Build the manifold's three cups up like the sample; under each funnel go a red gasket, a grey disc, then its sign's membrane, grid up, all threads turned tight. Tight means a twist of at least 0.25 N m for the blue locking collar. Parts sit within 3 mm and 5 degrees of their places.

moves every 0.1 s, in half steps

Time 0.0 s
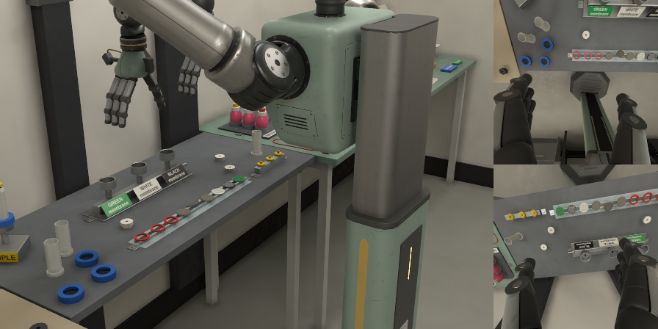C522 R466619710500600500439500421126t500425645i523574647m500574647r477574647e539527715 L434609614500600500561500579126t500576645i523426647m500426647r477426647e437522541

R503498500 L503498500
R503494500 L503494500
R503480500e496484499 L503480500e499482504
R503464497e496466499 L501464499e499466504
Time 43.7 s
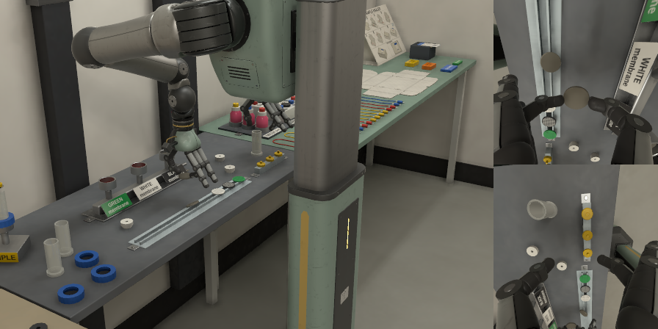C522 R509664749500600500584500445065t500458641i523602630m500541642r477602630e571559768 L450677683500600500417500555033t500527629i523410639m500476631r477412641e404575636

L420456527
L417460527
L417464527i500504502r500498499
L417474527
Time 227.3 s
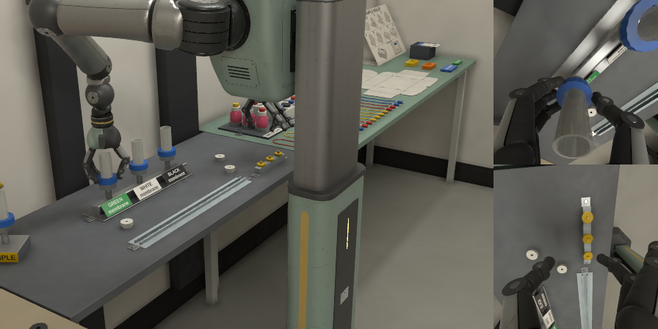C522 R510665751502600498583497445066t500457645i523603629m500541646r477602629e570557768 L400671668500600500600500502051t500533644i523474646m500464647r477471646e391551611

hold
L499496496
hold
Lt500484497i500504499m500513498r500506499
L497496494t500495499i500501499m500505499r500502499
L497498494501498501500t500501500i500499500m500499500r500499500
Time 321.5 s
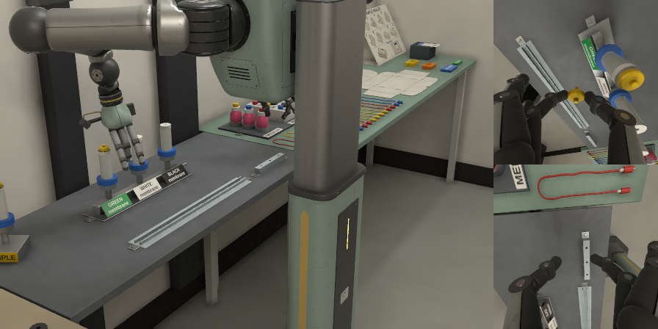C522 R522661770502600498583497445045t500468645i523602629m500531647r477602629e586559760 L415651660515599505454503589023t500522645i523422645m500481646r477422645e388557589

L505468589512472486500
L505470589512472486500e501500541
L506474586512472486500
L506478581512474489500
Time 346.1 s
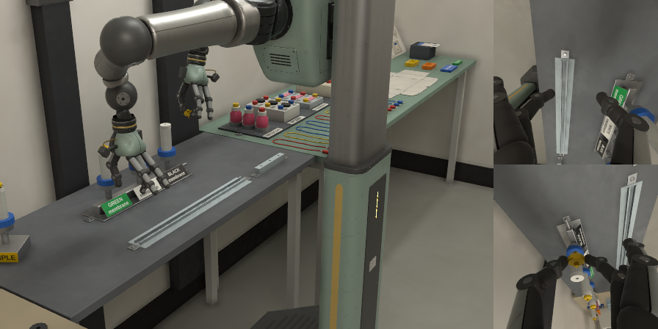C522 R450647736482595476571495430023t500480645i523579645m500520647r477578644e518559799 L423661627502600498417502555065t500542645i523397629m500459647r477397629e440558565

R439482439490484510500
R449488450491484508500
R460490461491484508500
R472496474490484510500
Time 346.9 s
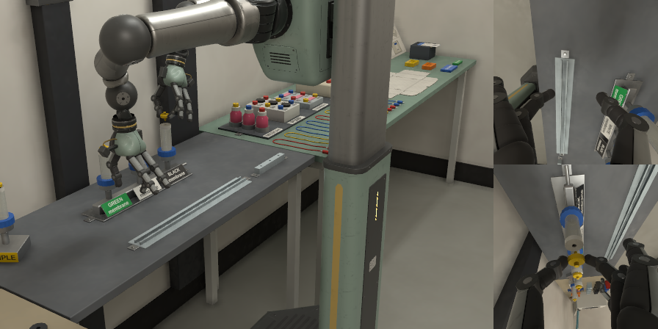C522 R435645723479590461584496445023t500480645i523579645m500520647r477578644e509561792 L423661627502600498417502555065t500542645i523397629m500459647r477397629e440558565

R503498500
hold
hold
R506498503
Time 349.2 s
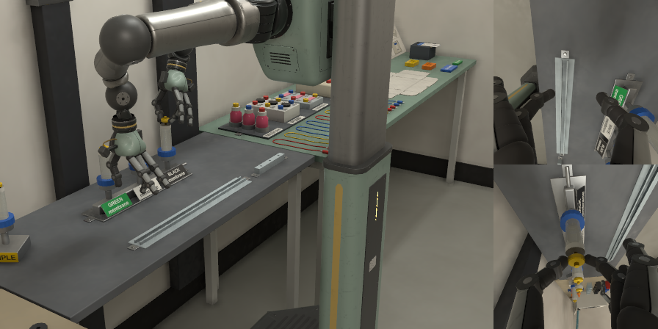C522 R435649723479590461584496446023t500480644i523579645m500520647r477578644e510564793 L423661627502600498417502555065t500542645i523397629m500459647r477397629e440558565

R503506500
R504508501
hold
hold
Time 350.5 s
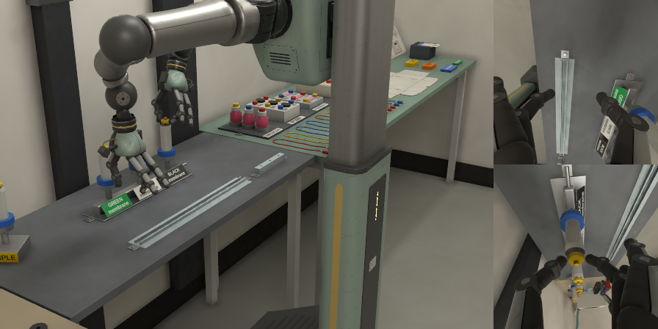C522 R435648723479590461584496446031t500475645i523581644m500524647r477581643e510564792 L423661627502600498417502555065t500542645i523397629m500459646r477397629e440558565

R503466500503500497500t500491500i500514492m500507500r500516491
R503466500509500494500t500495500i500513492r500516490
R501472499516498490500i500510492r500512491
R501480496523498486500i500508494r500508494
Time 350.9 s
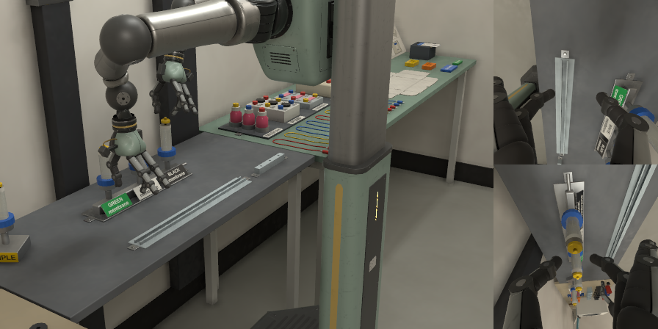C522 R435642723484594469584496446043t500469645i523596635m500530647r477598633e506558790 L423660627502600498417502555065t500542645i523397629m500459647r477397629e440558565

R500484494527500485500r500505496
R501488496529500484500e443456432
R503492497526500483500i500504496r500501499e448450428
R501496499523500486500i500504496e456454431
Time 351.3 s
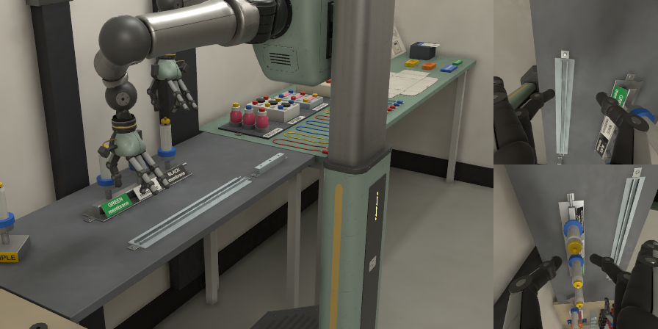C522 R435640723496599488584497445044t500469645i523599633m500530647r477601631e495548777 L423661627502600498417502555065t500542645i523397629m500459647r477397629e440558565

R501498499520500489500e464462437
R503500500516500490500i500502498
R503500500510500493500e480484459
R503498500506500497500
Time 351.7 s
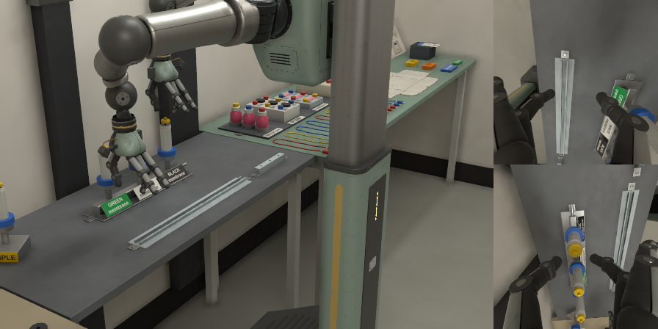C522 R435640723502600498583497445044t500469645i523597634m500530647r477601631e489542766 L423661627502600498417502555065t500542645i523397629m500459646r477397629e440558565

Ri500505495
hold
R504498501500500500500
hold
R503500500t500502500m500498500
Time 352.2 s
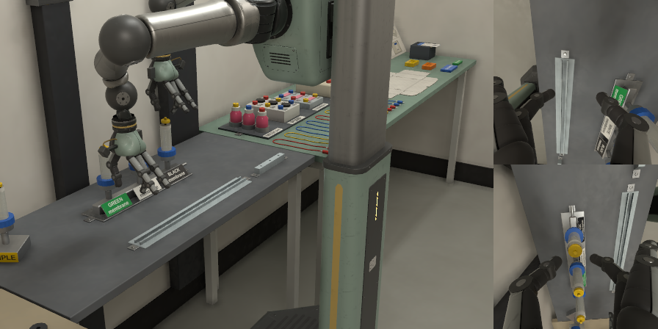C522 R435640723502600499583497445043t500469645i523598633m500530647r477601631e489541765 L423661627502600498417502555065t500542645i523397629m500459647r477397629e440558565

R501510499500498500500t500505500m500494500
R501518499500496500500
R503516500500496500500t500505500m500494500
R503508500t500505500m500494500
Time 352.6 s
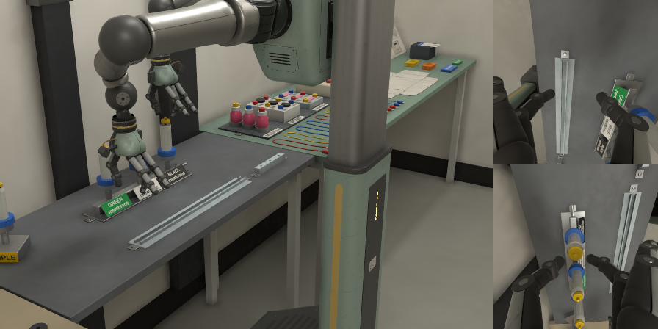C522 R435643723503600499585497447032t500474645i523598633m500524647r477601631e488543764 L423661627502600498417502555065t500542645i523397629m500459647r477397629e440558565

Rt500505500m500494500
Rt500505500m500494500
Rt500505500m500494500
Rt500505500m500494500
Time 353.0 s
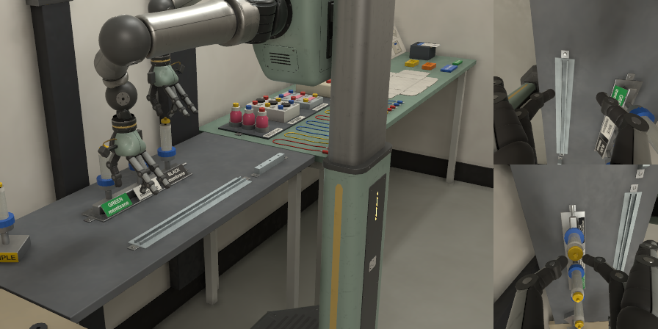C522 R435643723503600499585497447020t500479645i523598633m500517647r477601631e488543764 L423661627502600498417502555065t500542645i523397629m500459647r477397629e440558565

Rt500505500m500494500
Rt500505500m500494500
Rt500505500m500494499
Rt500505500m500494499
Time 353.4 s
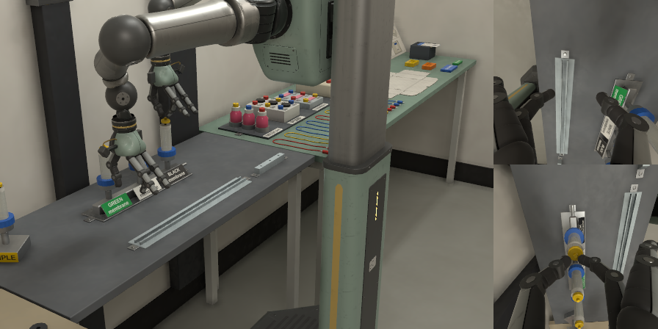C522 R435643723503600499585497447008t500484645i523598633m500510647r477601631e488543764 L423661627502600498417502555065t500542645i523397629m500459647r477397629e440558565

Rt500505500m500494500
Rt500505500
Rt500505500m500496500
Rt500505500
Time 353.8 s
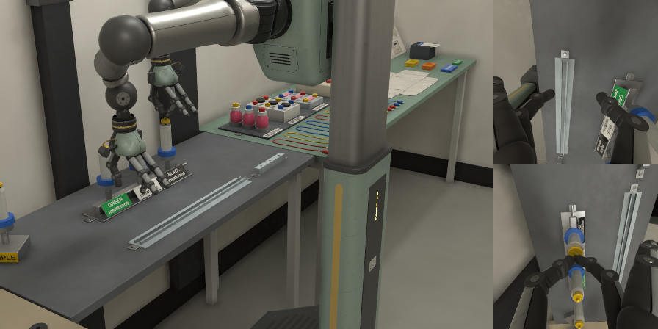C522 R435643723503600499585497447000t500489645i523598633m500505647r477601631e488543764 L423661627502600498417502555065t500542645i523397629m500459647r477397629e440558565

Rt500505500
Rt500503499m500494498
Rt500506497i500499500m500489495r500497503
R503500500t500503498i500499501m500493497r500495504
R503506500i500499501
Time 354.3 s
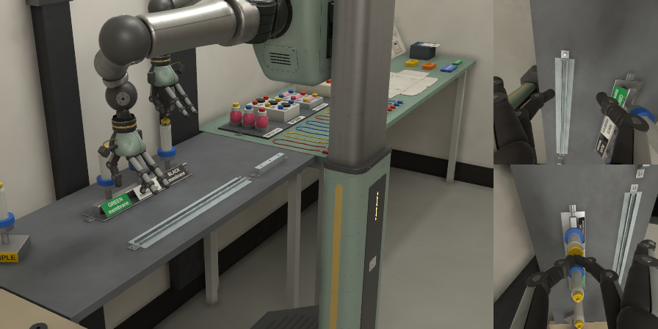C522 R435643723503600499585497447000t500491645i523595636m500505647r477598634e488543764 L423661627502600498417502555065t500542645i523397629m500459647r477397629e440558565

R504514501
R504518501
R503520503m500496498
R503522503t500503499
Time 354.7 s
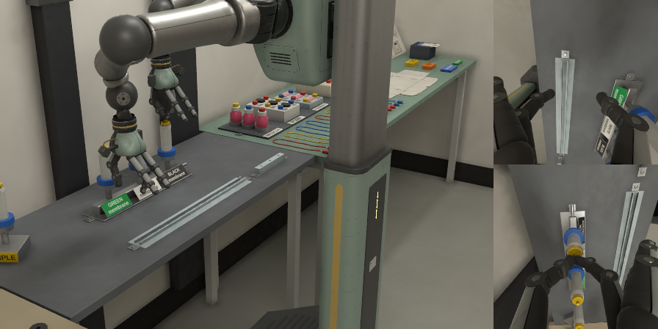C522 R435645722502600499585497447000t500490645i523596635m500504646r477593637e488545764 L423660627502600498417502555065t500542645i523397629m500459647r477397629e439558565

R503524503e494510491
R503526503m500497500
R503528503t500514493m500481492
R503528503t500525485i500499500m500467479r500502498
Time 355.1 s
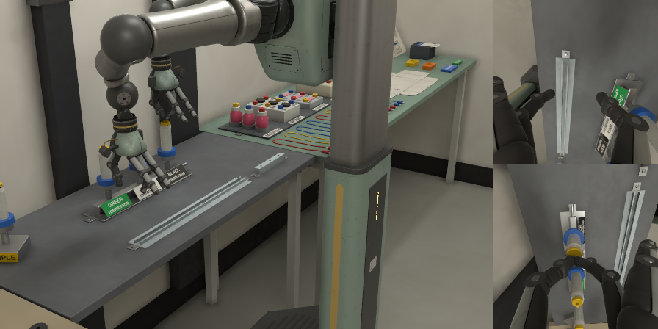C522 R435646722502600499585498447000t500490645i523596635m500503643r477593637e487545763 L423660627502600498417502555065t500542645i523397629m500459647r477397629e439557565

R501528504t500531480i500497502m500460470r500500499
Ri500496503r500499501
Ri500493504m500461472r500499500
R506524503t500495501i500509492m500510505r500512491
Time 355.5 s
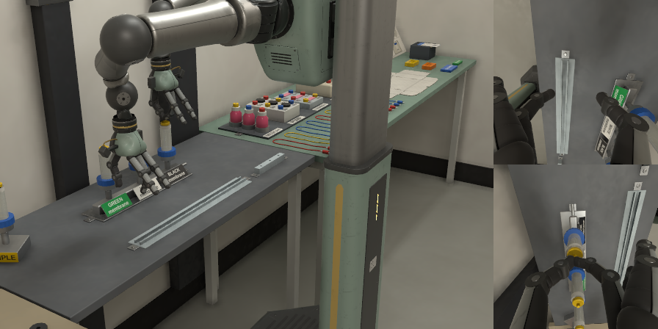C522 R435647722502600499585498447000t500491644i523592638m500502642r477589640e487545763 L423661627502600498417502555065t500542645i523397629m500459647r477397629e439558565

R506514503t500492501i500509493m500513505
R506504503t500489501i500512491m500517505
R506500503t500489500m500523505r500507494
R507498502t500488500m500529505
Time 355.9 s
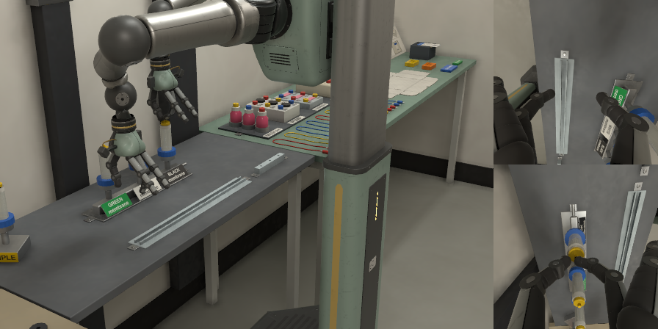C522 R434646723502600499585498447008t500482645i523602630m500507642r477599632e487545763 L422661627502600498417502555065t500542645i523397629m500459647r477397629e439558565

R511488500t500487500m500534504r500504496
R517472500t500487500m500518501
R539474506t500487500
R566488511500502500500t500487500m500504500r500504496
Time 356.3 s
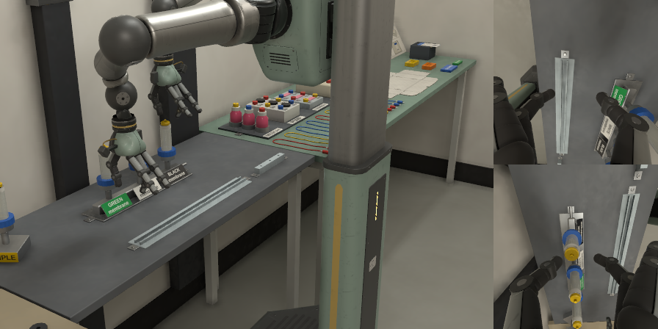C522 R438643723503600499585497447051t500468645i523603629m500537647r477600632e490542767 L423660627502600499417502555065t500542645i523397629m500459647r477397629e440558565

R587498516t500487500m500506500r500504496
R600504517t500487500m500509500
R606510517t500487500m500511500e541500554
R604514516500502500500t500488500m500512500e542504552
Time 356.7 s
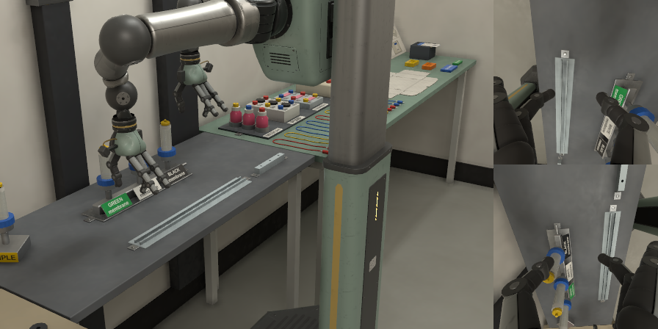C522 R459644727502600499584498446073t500454645i523603629m500545647r477600632e499542780 L423660627502600498417502555065t500542645i523397629m500459647r477397629e440558565

R602518516m500508500e539510546
R597522514e535514539
R582522513
R565522510
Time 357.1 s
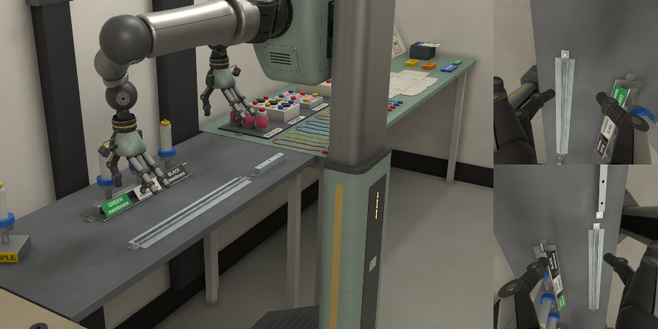C522 R479648730502600499584498445088t500447645i523603629m500552647r477600632e507544789 L423660627502600498417502555065t500542645i523397629m500459647r477397629e440558565

R544520508
R524516505500502500500
R513510502
hold
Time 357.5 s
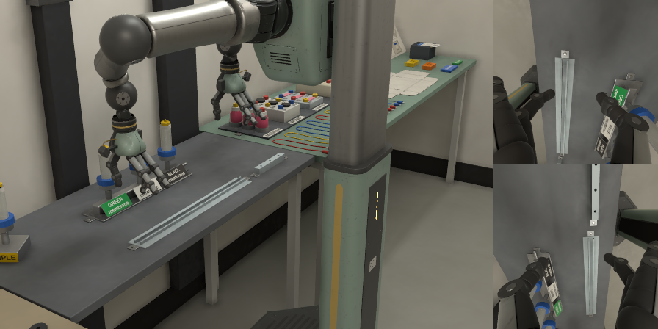C522 R486652731502600499583498444088t500446645i523603629m500552647r477600632e509547792 L423661627502600498417502555065t500542645i523397629m500459647r477397629e440558565

hold
hold
hold
hold
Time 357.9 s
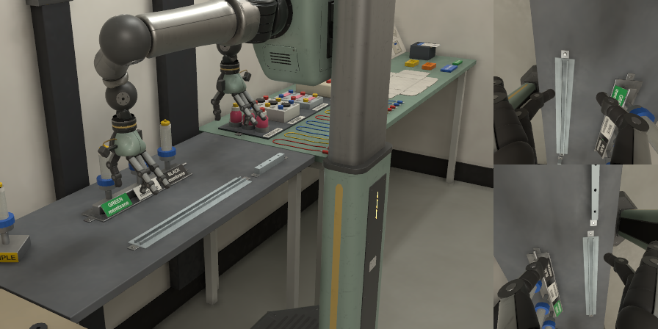C522 R486652731502600499583498445089t500446645i523603629m500552647r477600632e509547792 L423661627502600498417502555065t500542645i523397629m500459646r477397629e440558565

hold
hold
hold
hold
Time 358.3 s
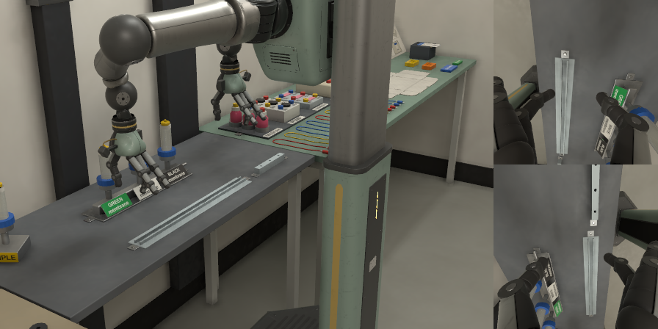C522 R486652731502600499583498445089t500446645i523603629m500552647r477600632e509547792 L423661627502600498417502555065t500542645i523397629m500459646r477397629e440558565

done
